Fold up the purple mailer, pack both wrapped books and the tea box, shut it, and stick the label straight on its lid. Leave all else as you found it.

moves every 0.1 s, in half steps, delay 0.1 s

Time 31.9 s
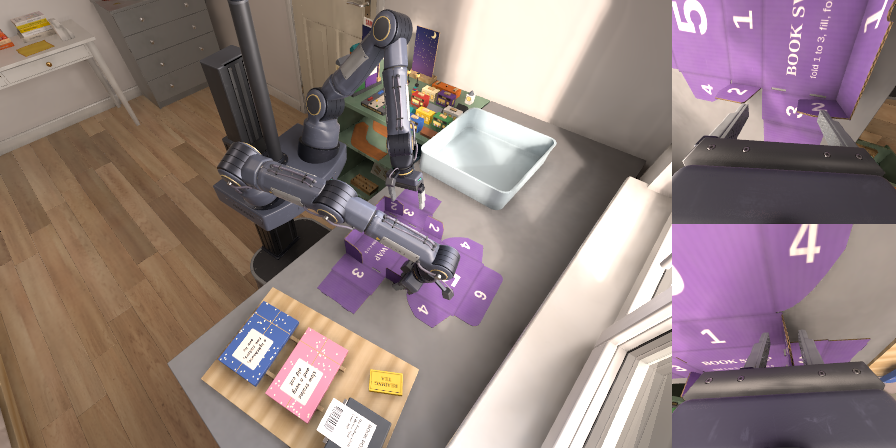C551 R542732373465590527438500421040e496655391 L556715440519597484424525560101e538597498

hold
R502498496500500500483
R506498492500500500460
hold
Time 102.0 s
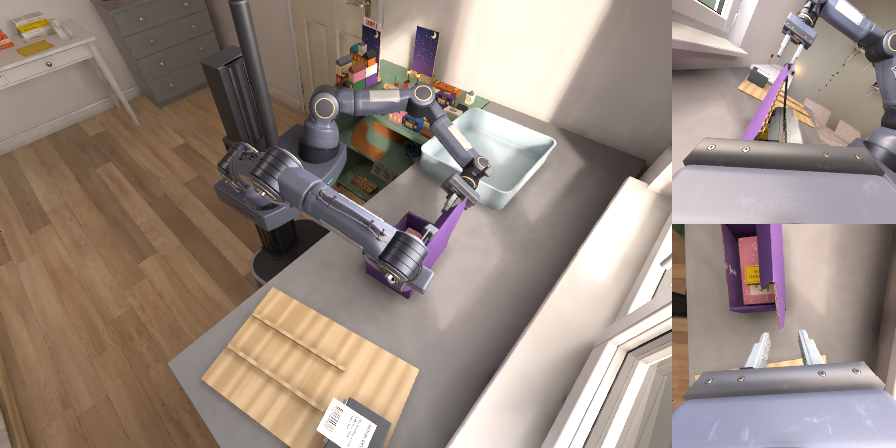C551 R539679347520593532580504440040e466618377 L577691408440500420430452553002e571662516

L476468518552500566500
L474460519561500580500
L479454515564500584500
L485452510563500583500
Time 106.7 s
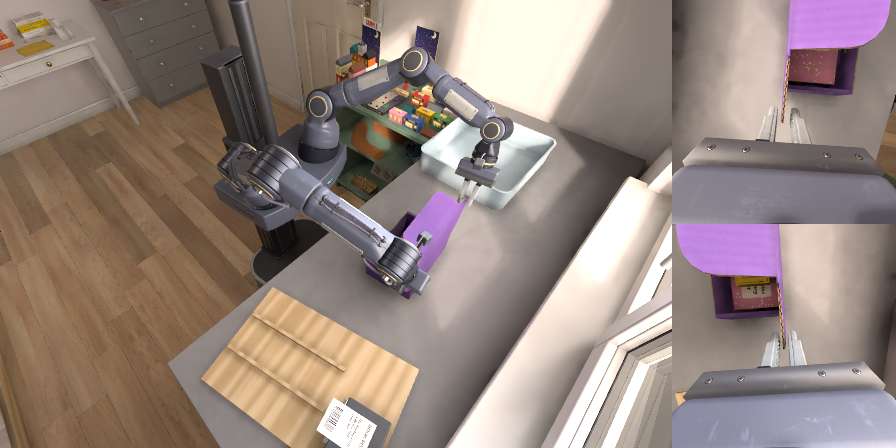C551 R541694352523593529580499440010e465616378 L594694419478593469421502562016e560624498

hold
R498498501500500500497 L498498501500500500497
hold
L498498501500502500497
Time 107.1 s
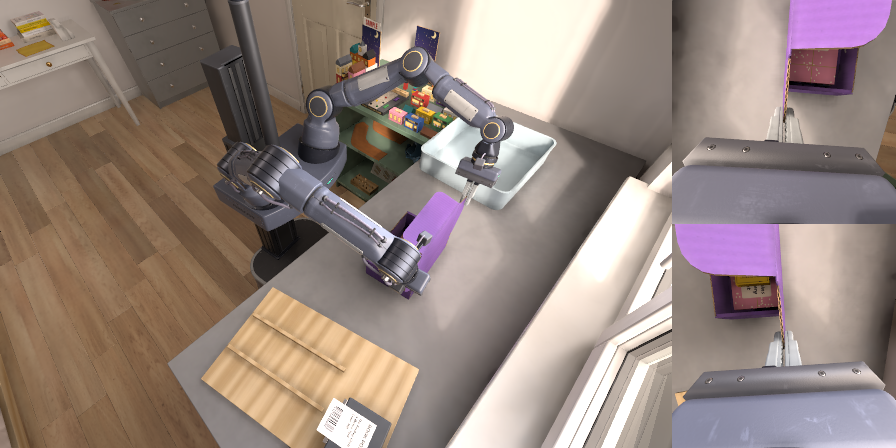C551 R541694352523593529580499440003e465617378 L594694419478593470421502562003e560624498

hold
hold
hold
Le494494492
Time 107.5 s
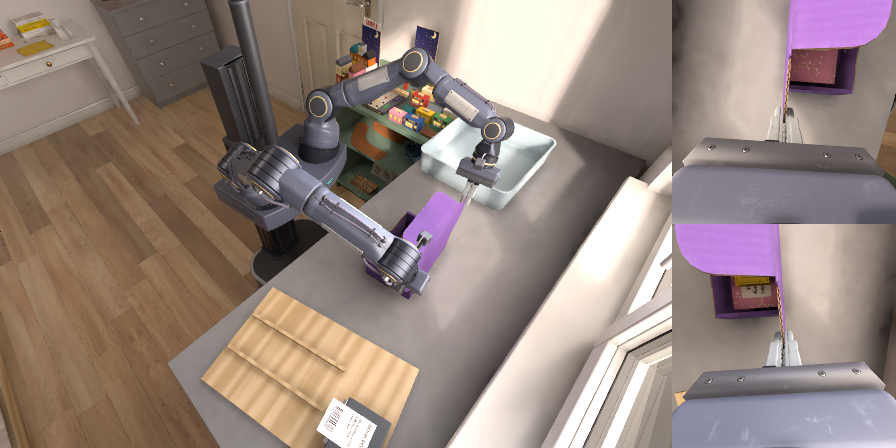C551 R541694352524593529580499440002e465616378 L594694419478593470422501562002e560624498

Le486484483
Le480480475
Le477480469
Le476480468
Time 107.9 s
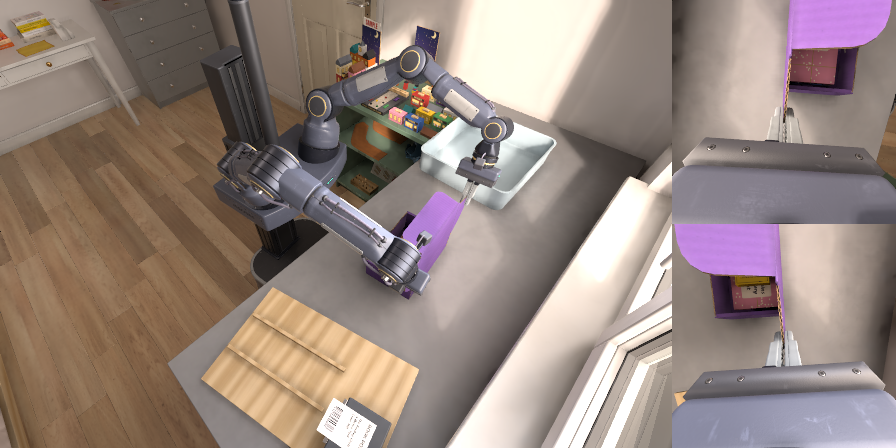C551 R541694352524593529580499440002e465616378 L594694419477592469422502562002e557621495

Le476482468
L497500503e476486468
Le475488466
L497500503502500499500e475490464
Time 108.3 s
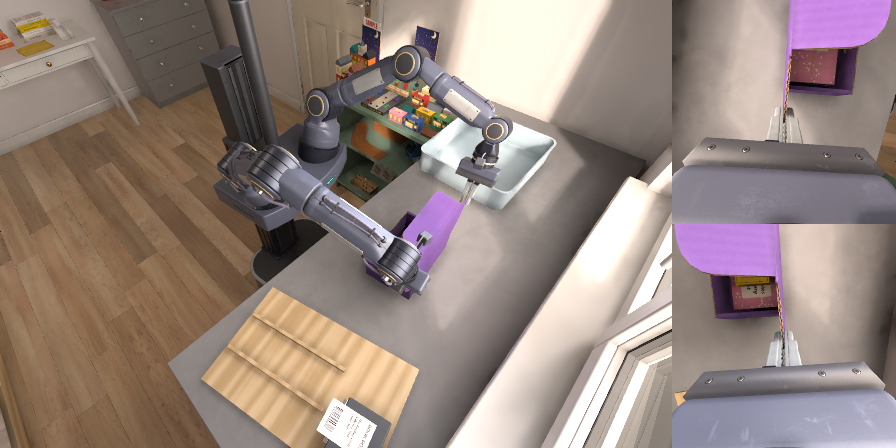C551 R541694352524593529580499440002e465616378 L594694419477592469422502562002e553617489

Le475492464
R495498504500506500500 L495500504502494499500e477488472
R491500508500518500500 L491500508502484499500
R486500511500530500500 L485500510502470499500
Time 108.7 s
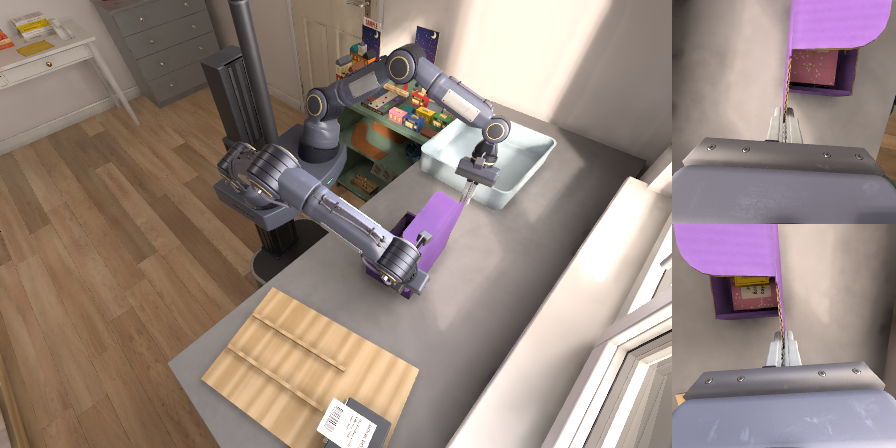C551 R541694352525593528578498437002e465616378 L594694419478592468420502560002e548614484

R483500517500540500500 L480500511502460499500
R482500520500546500500 L478500511502454499500
R484500521501548502500 L475500510501452502500
R485498523501548502500 L475500508501452502500
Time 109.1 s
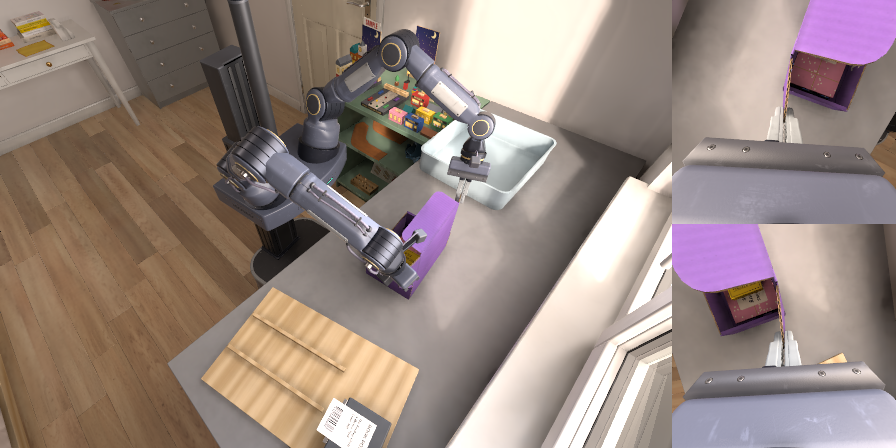C551 R538694356533592519553498415002e458606382 L589694421490592463405502531002e541604487

R488498523501548502500e493464539 L474500506501452502500
R490498526500548500500e499464543 L474500503500452500500
R493498526500548500500 L473500502500452500500
R496498527500548500500 L473500499500452500500
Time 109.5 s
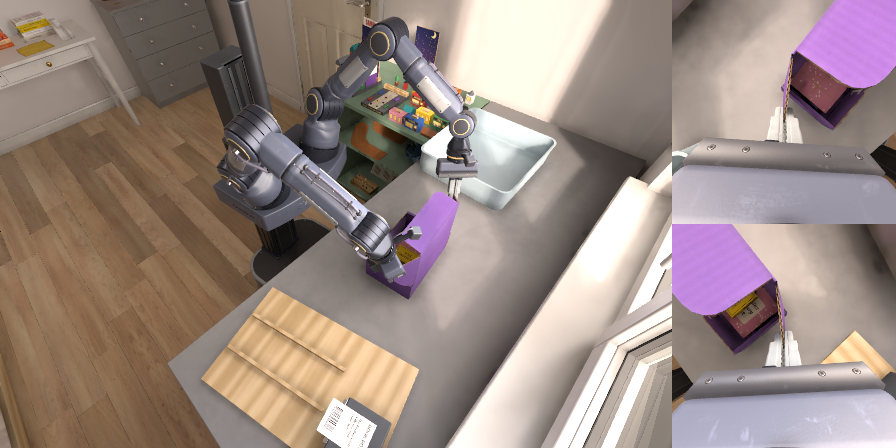C551 R536694360538592507521498402002e456598390 L584694422503592461400502497002e533597488

R496498527500548500500 L475500498500452500500
R499498527500548500500 L473500496500452500500
R500500528500548497500 L474500493499452498500
R500500528499546496500 L474502493496452498500
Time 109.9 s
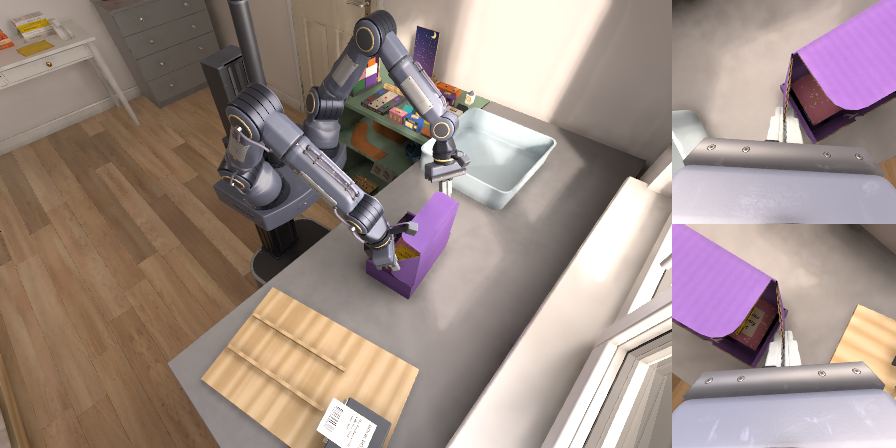C551 R535694365539592495491498400002e457594398 L580694421514592463405501467002e525593485

R501502530498546494500 L474502493496452498500e436494457
R504502530498548494500 L474504490495452497500
R504504530496548493500 L474504490493452495500
R506506529497546490500 L475506489491452495500
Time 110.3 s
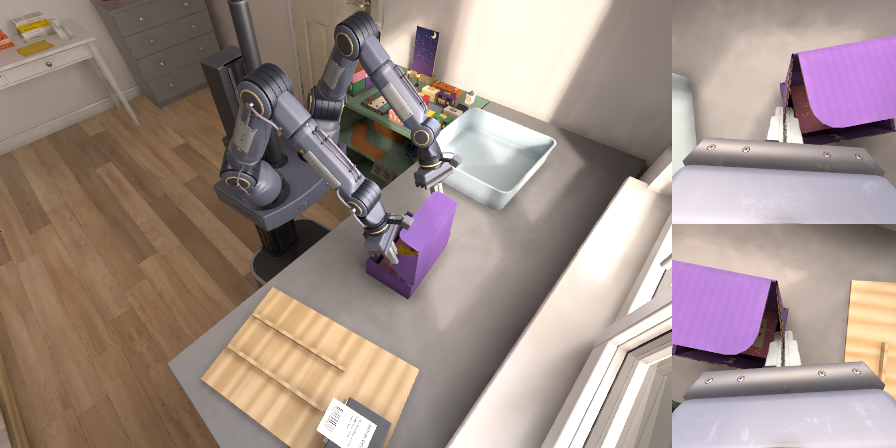C551 R536695370539590480458498409002e462590411 L575695420529590467422501437002e512591477

R506506529498546488500 L475508489491452495500
R502510527494536484500 L476510493487462490500
R492516522486518480500 L480516504483482483500
R484520518481504477500 L482522512481496477500
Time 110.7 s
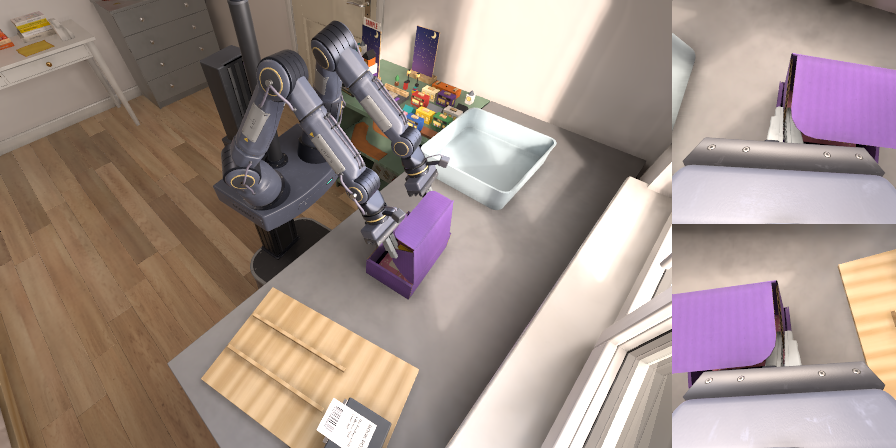C551 R536696375540585466434501425002e469590428 L570696418543585469443499418002e497593468

R483524517480500475500 L483526517480500475500
R484526516480500475500 L483528517480500475500
R484528516480500475500 L483528517481500474500
R483528514480500475500 L484530516481500474500
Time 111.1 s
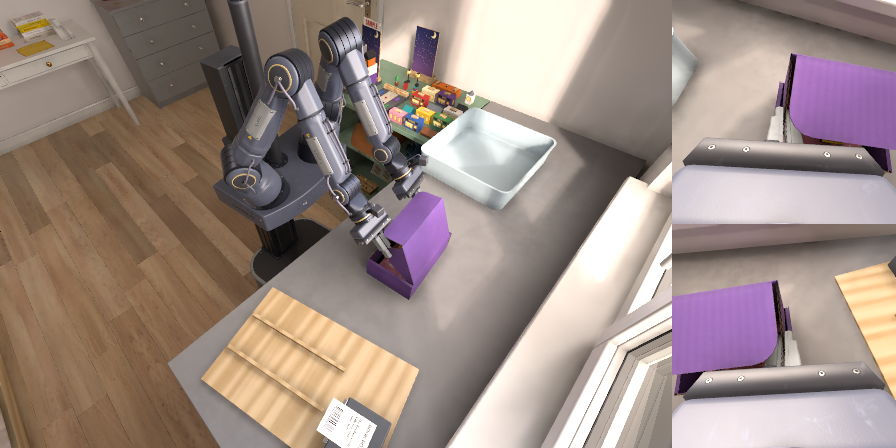C551 R533702378556567452434502425002e475593434 L566702421560567456443497418003e504593470

R486528511482500476500e551542496 L486530511481498477500
R488530510482500476500 L488530510481498477500
R489532509480500475500 L489530509481500474500e527564439
R491526508483500480500 L491526508486500480500e527556451
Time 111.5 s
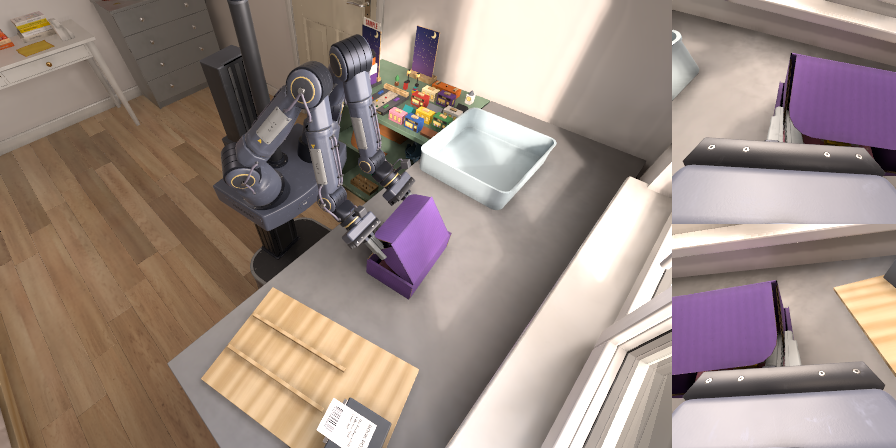C551 R530708380567548444434504425002e487604436 L564708423570548448442495418003e510603460

L495514504492500491500
hold
hold
hold
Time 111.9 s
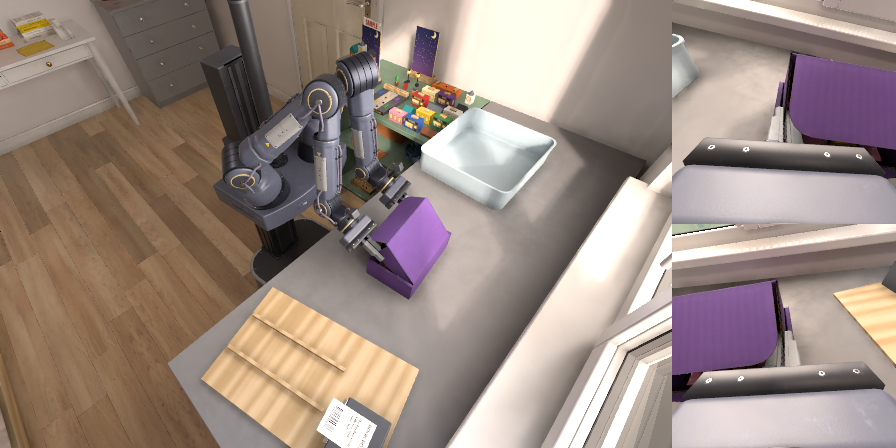C551 R530709381569543442434504425002e491609437 L563710423572543446442495419002e512607457

L500500500501500502520
hold
hold
hold
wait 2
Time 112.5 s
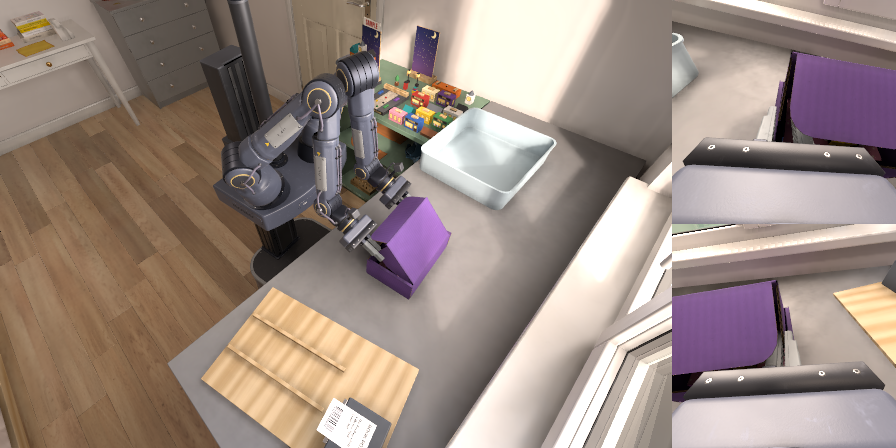C551 R530709381569543442434504425002e491609437 L563710423572544446442495419022e512607457

L489502509e506504501
L475514526e511514494
L486510553e523512502
L522490580502500499500e545494530
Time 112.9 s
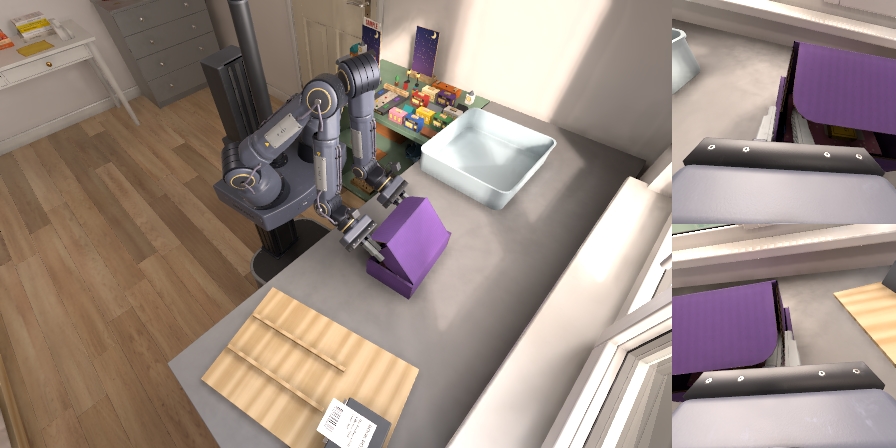C551 R530709381569543442434504425002e491609437 L560712427572544446442495419022e513607457

L542462582511514501540e548452577
L531444557532540505500
L509436526549558506500
L493438511553564505500
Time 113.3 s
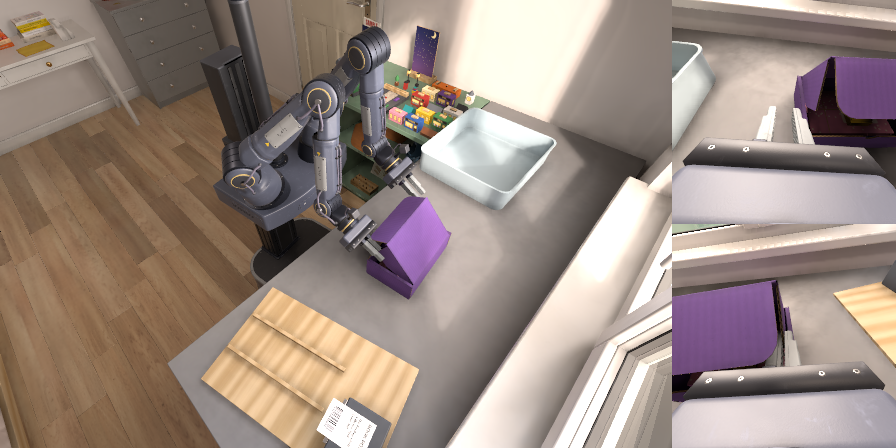C551 R530709381569543442434504425002e491609437 L566704440561553441429505430023e520598471

L488444502549560506500
L494458502537544504500
L496474501524528501500
L492486499517520502500
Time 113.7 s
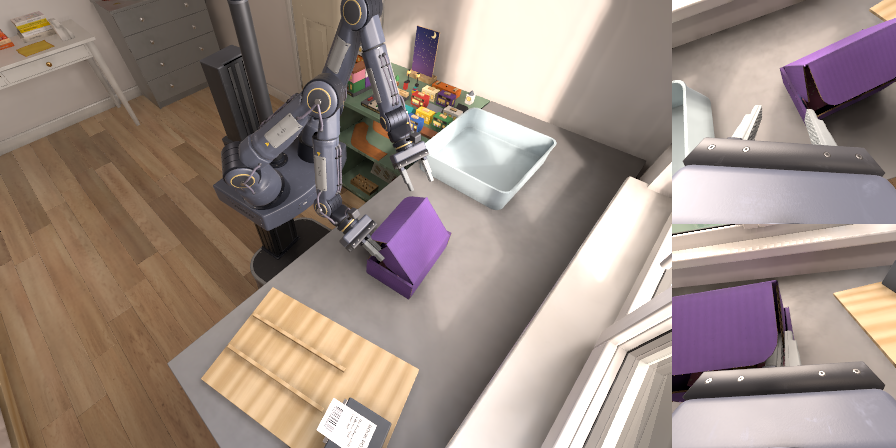C551 R530709381569543442434504425002e491609436 L565694441538572442409518463062e517584503

L493486498517518502500
L496484498517518502500
L497482500517518502500
L496480501514518501500
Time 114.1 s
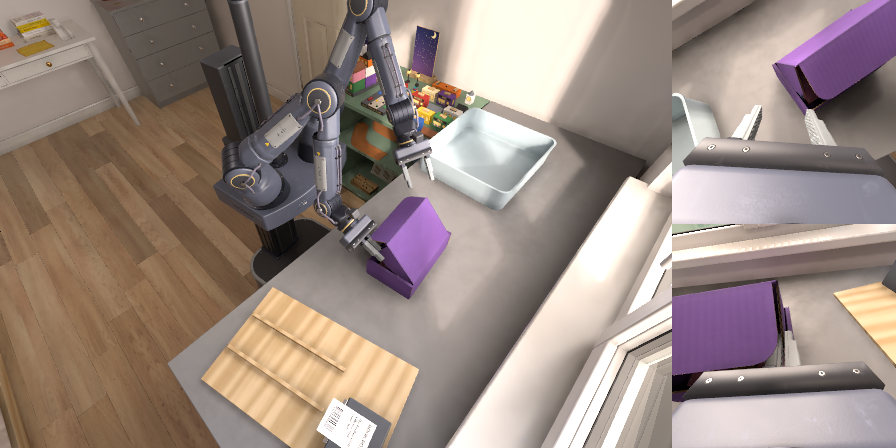C551 R530709381569543442434504425002e491609437 L565691440530580447405521478062e522585515

L489482486524530504500
L481482461542552504500
L473486436556568508500
L468492420562574509500
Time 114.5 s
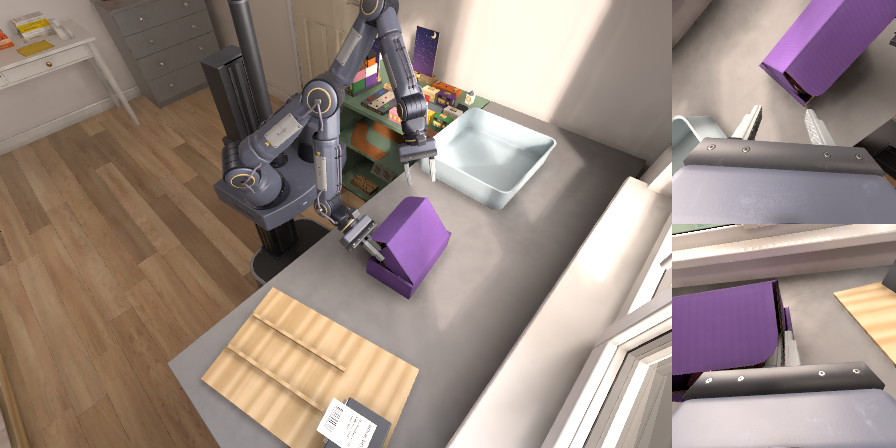C551 R530709381569543442434504425002e491609436 L563688436515590460402520508062e531590522

L463502411560572507500
L460508404553566505500
L453512412539548504500
L452514426523526502500
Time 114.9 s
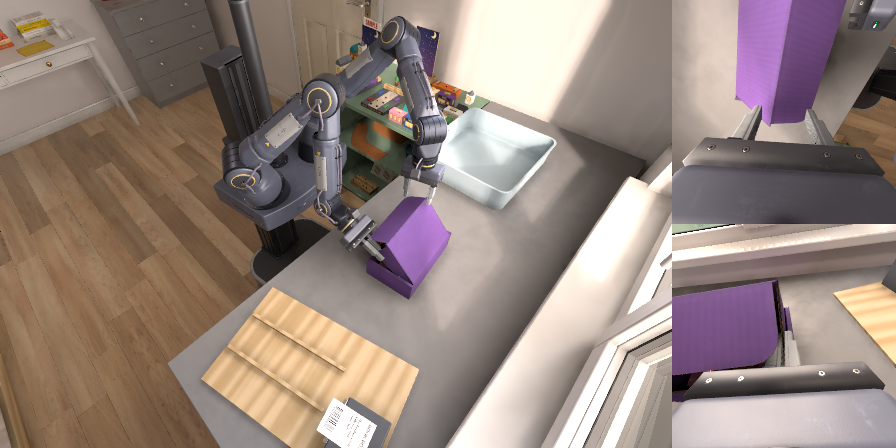C551 R530709381569543442434504425002e491609437 L556689417498600495418501557062e544603498

L462512454
L481506480
hold
hold
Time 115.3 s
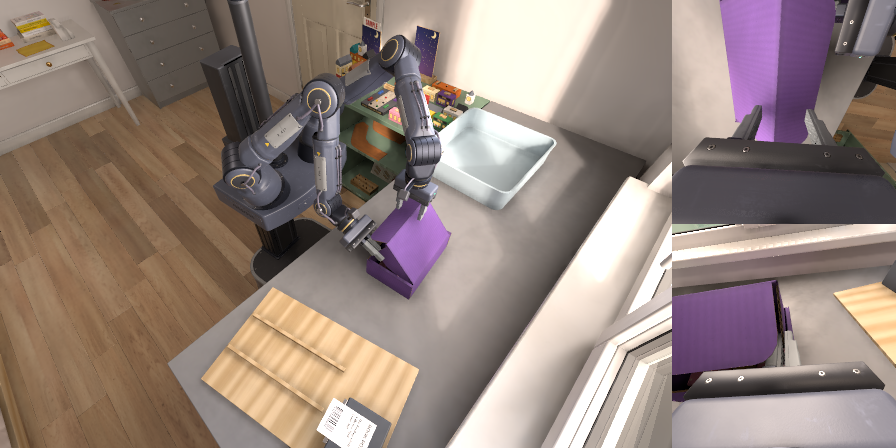C551 R530709381569543442434504425002e491609437 L550691409497600502422497563062e543609483

hold
R498502501502500499520 L500508500
L500518500502500499500
L502522499500500497500
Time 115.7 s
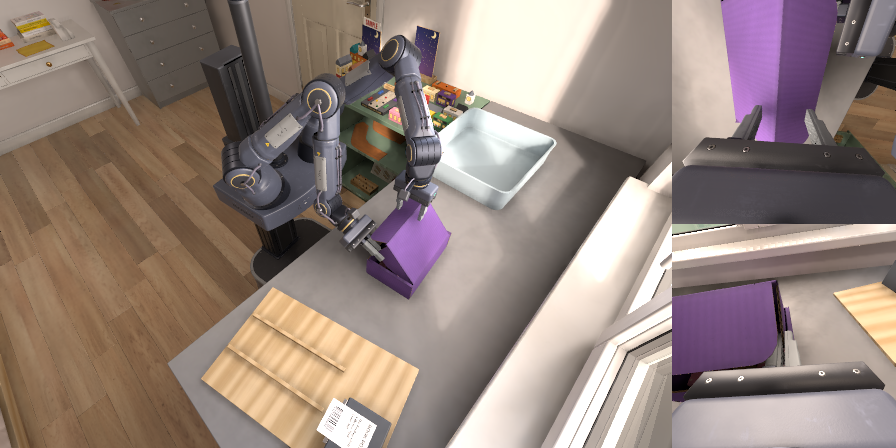C551 R530709381569543442434504425002e491609437 L550692409498600501422497563062e543609483

R494502502 L502516499496500495500
R480510517 L502514499495500494500
R461518522 L503514497495500494500
R442514496 L505514496496500495500
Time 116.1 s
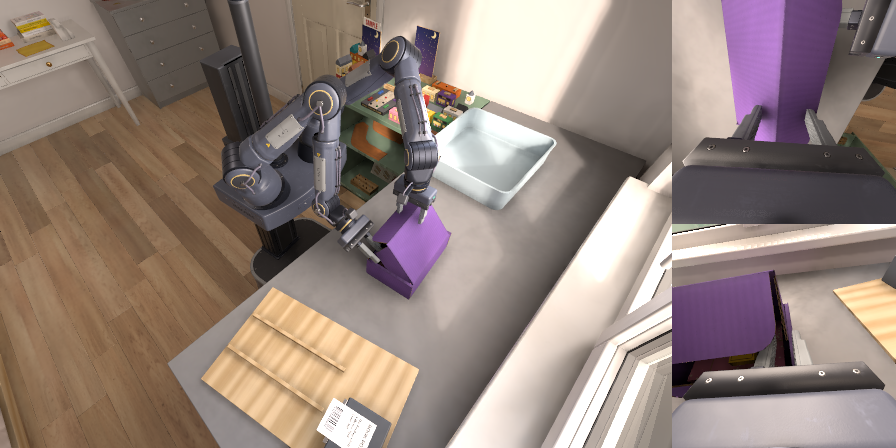C551 R527711383569544443434505425022e491610437 L551695408501600499422501563063e544610482

R428498456500500500508 L505514496497500497500
R424478430 L503516497496500495500
R430460425 L499520498495500494500
R431448422e443454428 L498522501494500492500
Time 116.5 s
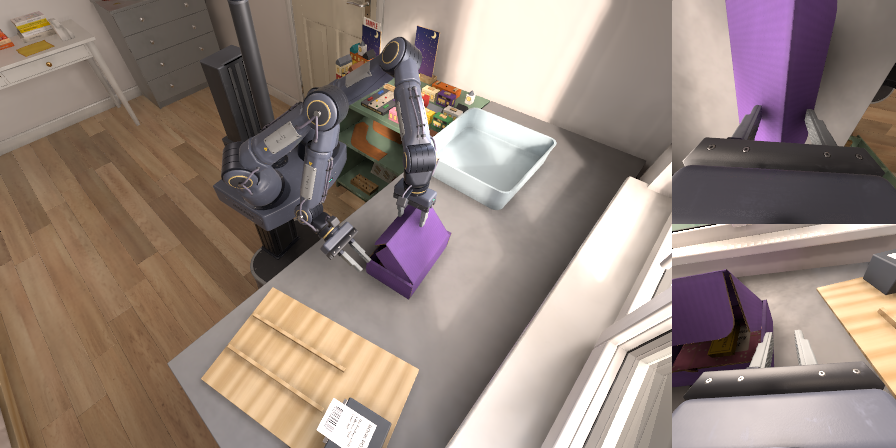C551 R514710374569544443434505425030e492611427 L552698408504600497422505562063e544610482

R435448424e438454437 L498524501492500491497
R442454433 L498526504491500489509
R454464447 L495524504491500489500
R472478469 L497522505494500489500
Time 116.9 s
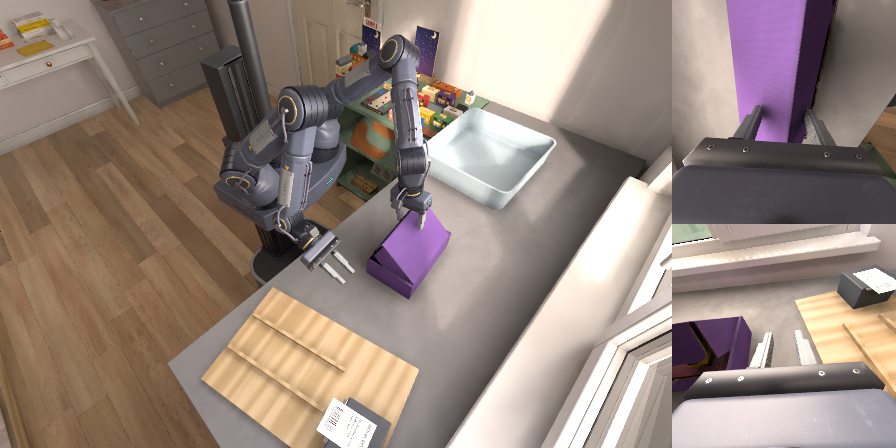C551 R500699358569544443435505425030e477600411 L552703408512599490423515562063e543608483

L495518504494500492500
L498512504496500495500
hold
hold
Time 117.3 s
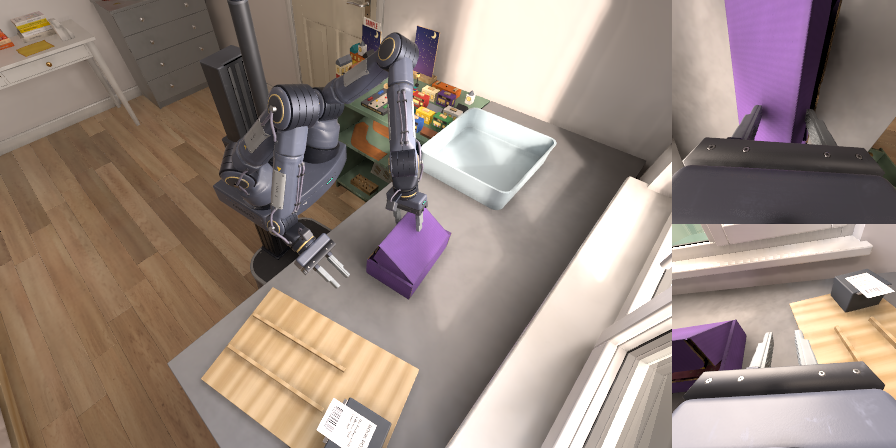C551 R499698356569544443435505425030e475599410 L551706408516598487424520561063e542607483

hold
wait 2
R497496487498490507500 L498512504491500489500
R491494471496480517500 L494522505483500480500
R486492457494474521500 L491526508482500478500
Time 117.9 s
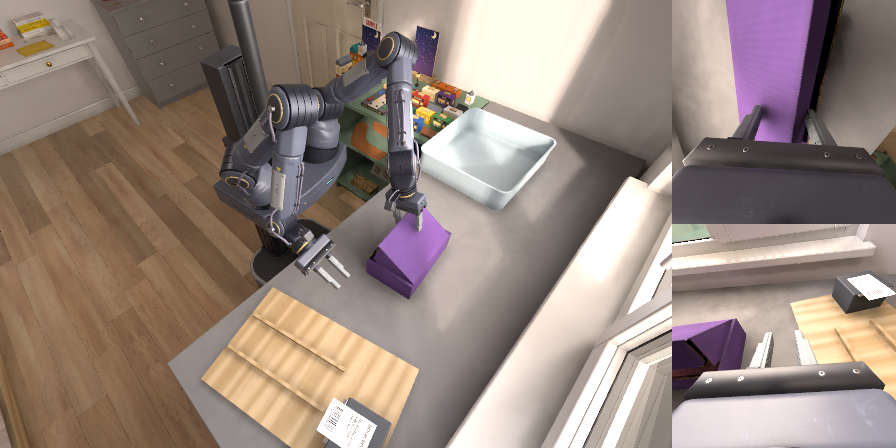C551 R499698354570545445438502422030e475599410 L551707408520597484425526560063e541606482

R483492454493470524500e467486478 L492524506485500481500
R483492454493470524500e471490480 L492520506486500483500
R483490454493470524500e475492482 L491518508490500485505
R484490456493470524500e479496481 L488510510503500500500
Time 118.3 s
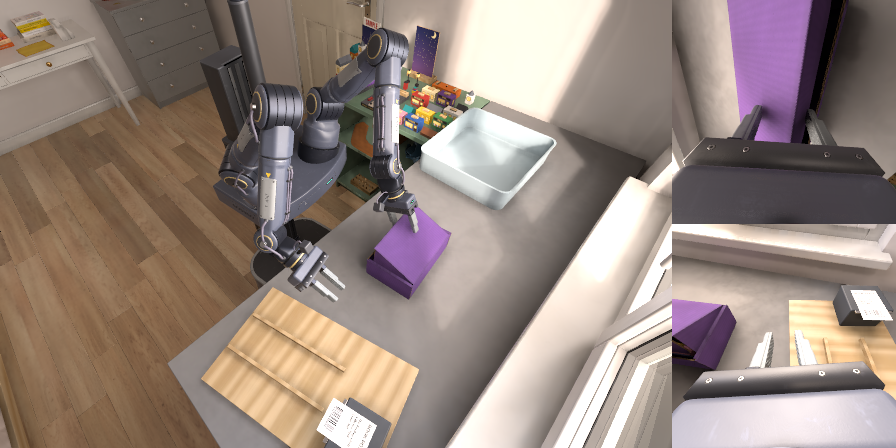C551 R496697345572554457456489411030e468596405 L550712409534590473430543556063e534602479

R483490454492468525500e488502482 L486506514514500517511
R482494453492470525500 L484510516519500526500
R482494453489470525500 L485514513518500524500
R479494450486470524500 L485522513518500522500
